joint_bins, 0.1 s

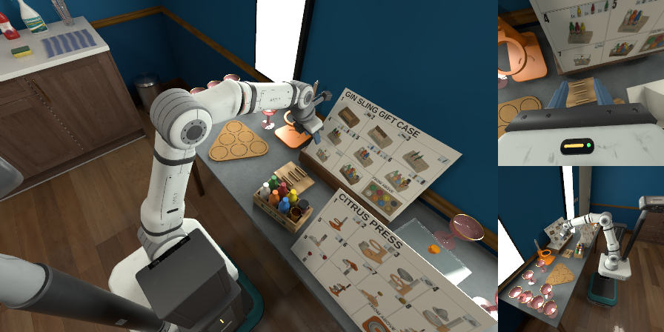R joints 93 17 94 -12 45 16, -1 -602 238, -17 -39 -90, -97 22 8, 48. Torso joints 400. Base. Camera -309 -13 857, 46 -41 -79, -67 -75 0

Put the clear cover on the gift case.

128 128 128 127 128 129 111 128 112 128 128
